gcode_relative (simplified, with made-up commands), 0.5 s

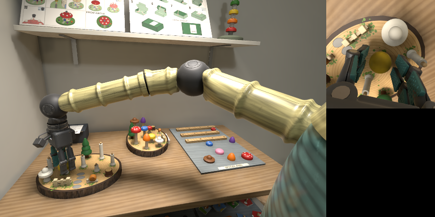R 763 331 74, 0 0 -100, 90 44 0, 57. Base. Camera 99 239 480, 86 -42 -29, -42 -90 4

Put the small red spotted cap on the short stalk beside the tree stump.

G91 G1 X1.8 Y-7.9 Z50.4 A0.0 B0.0 C-3.0 S57.5
